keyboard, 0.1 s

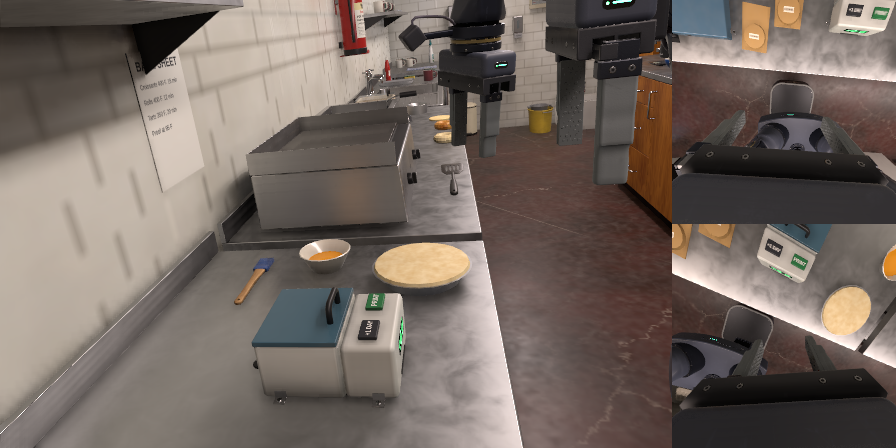R 169 166 690, -5 100 5, -31 -6 95, 60. L 190 112 401, 0 100 0, 19 0 98, 110. Camera 507, -5 35 93, 99 13 0

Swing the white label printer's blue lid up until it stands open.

R> a20 f10 i1 q4 j1 x11
